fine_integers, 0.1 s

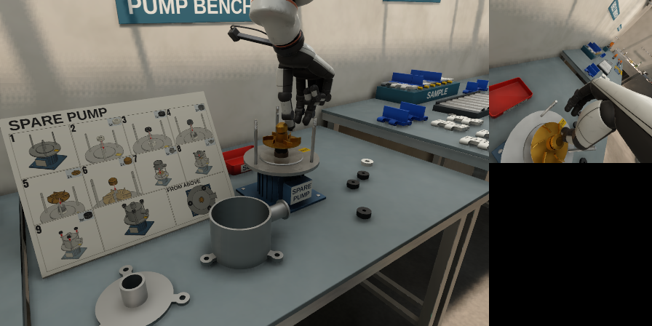R 635 39 196, -1 0 -100, 5 -100 0, 39, tips 18 39 176, 33 99 179, 9 99 178, -14 57 94, -30 55 84. Base. Camera 215 708 426, 61 -68 -41, -75 -66 -1
63535,3898,19563,31402,723,-166,3855,1835,3888,17593,3333,9888,17856,881,9857,17788,-1387,5727,9388,-3044,5548,8446,0,0,0

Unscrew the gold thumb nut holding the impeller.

65532,4722,19350,31363,601,-150,4026,2654,3746,17643,3333,9904,17859,880,9872,17794,-1394,5740,9320,-3020,5548,8446,-2,4,4
